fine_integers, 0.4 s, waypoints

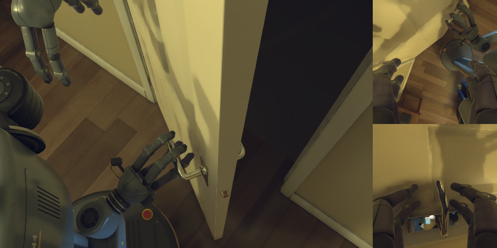R 381 177 1007, 83 53 16, -14 -9 99, 72, tips 22 -46 176, 22 45 176, -22 45 176, -22 -45 176. L 200 354 1251, 14 -6 -99, -39 -92 0, 151, tips 22 88 176, 22 -88 176, -22 -88 176, -22 88 176. Camera 418 -142 1917, -1 39 -92, 99 -12 -6
38076,17741,100675,7975,14567,17170,7230,2211,-4629,17611,2211,4521,17635,-2211,4506,17620,-2211,-4477,17639,20000,35369,125129,30427,-6137,2316,15130,2211,8760,17589,2211,-8769,17585,-2211,-8769,17584,-2211,8768,17585

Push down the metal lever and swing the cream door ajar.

31989,13684,99709,6795,12665,18444,9913,2211,-5919,17603,2211,5932,17583,-2211,5936,17606,-2211,-5912,17626,19966,35322,125140,30431,-6141,2317,15130,2211,8760,17589,2211,-8770,17584,-2211,-8770,17584,-2211,8768,17585
